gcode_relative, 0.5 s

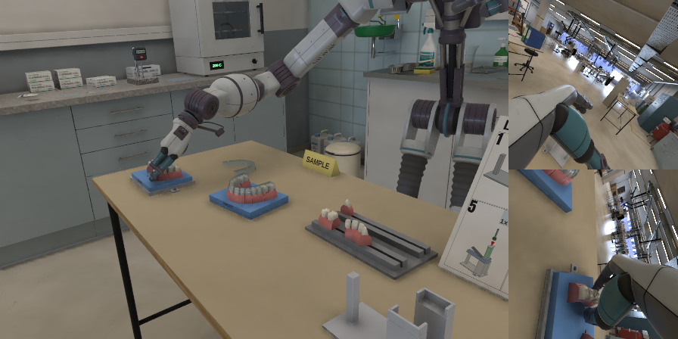R 730 -598 46, 35 -55 -76, 85 53 1, 19, tips 22 30 153, 22 87 155, 9 54 86. L 715 221 464, 43 -81 -39, -89 -45 -5, 119, tips 21 13 152, 30 -130 154, 6 -130 154. Camera 1411 376 449, -71 -61 -34, -64 77 -6

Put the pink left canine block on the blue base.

T1 G91 G1 X-9.4 Y47.3 Z60.1 A0.2 B0.0 C3.2 S21.8
T1 M100 (thumb) 0.1 -2.4 0.0
T1 M100 (index) -0.3 1.6 0.2
T1 M100 (middle) 0.0 -0.3 3.8
